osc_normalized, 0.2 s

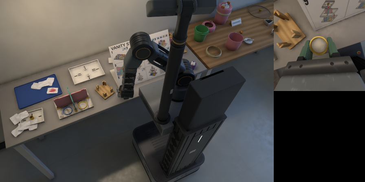R 254 265 57, 59 -12 -80, -19 -98 1, 45. Base. Camera -535 555 1219, 53 -26 -81, -42 -91 1

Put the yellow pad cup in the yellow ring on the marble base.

[0.013, 0.093, 0.196, 0.015, -0.003, 0.036, 0.17, 0.000, 0.000, 0.000]
